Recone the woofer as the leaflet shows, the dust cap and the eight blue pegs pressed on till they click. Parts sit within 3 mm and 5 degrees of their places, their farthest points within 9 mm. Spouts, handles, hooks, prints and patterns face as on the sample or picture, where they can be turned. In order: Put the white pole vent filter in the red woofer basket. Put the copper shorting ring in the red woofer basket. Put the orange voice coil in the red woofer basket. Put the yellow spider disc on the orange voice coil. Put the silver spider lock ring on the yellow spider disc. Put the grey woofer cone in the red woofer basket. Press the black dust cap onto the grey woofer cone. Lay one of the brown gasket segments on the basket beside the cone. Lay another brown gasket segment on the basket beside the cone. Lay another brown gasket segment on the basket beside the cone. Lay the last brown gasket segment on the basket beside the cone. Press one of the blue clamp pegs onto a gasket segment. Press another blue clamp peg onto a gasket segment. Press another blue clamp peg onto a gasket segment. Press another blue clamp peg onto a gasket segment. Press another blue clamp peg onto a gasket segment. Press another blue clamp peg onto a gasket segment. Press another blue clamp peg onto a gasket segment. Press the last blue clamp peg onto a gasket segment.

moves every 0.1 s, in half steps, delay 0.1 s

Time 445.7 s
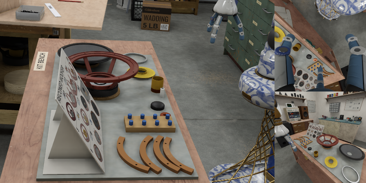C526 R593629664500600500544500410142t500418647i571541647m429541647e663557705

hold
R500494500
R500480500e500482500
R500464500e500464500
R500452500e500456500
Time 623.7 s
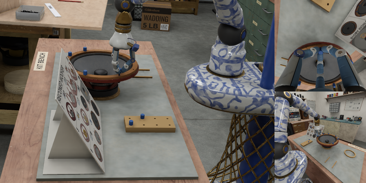C526 R495657625498600499400498493008t500489646i511506646m489506646e568558634

R498514501
R500516500
R498518501
R498520501
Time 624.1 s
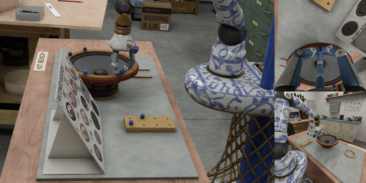C526 R495659626498600499400498493008t500489646i511506646m489506646e568559633

R499516503
R498510501
R500506500
R500502500
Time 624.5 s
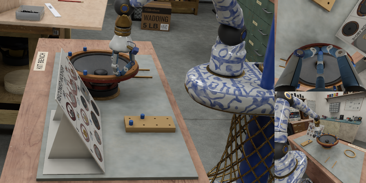C526 R495659626498600499400498493008t500489646i511506646m489506646e567559633

R500500500
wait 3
R500500500t500517490i478488485m522488485
Rt500507497i490495495m510495495
R500498500t500499500i500500501m500500501
R500496500t500499500i501500500m499500500
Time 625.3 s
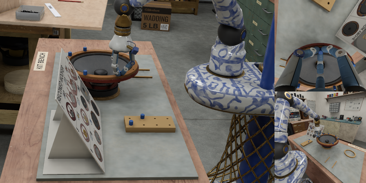C526 R495659626498600499400498493009t500488646i512506646m489507646e568559633

R500486500t500499499i501501499m499500499
R502476495t500499499i501501499m499501499
R509468468t500496499i503502499m497502499
R518470438t500492500i506504500m494504499
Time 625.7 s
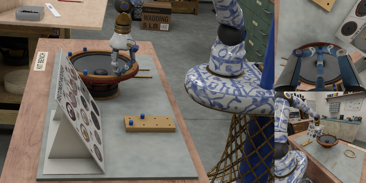C526 R495656624498600499400498493013t500486646i513507646m487508646e570558633

R526490416t500492501m494503501
R528514406499502498500i504503501
R527536404m498501501
R527552409
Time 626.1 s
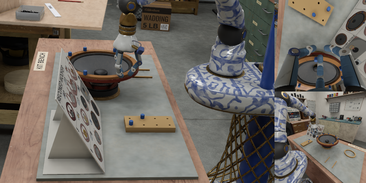C526 R501655606499600499400499494028t500478646i519511646m481511647e573560626

R526564418500500500500e501538445
R523572425
R521576431500500500500
R517576441
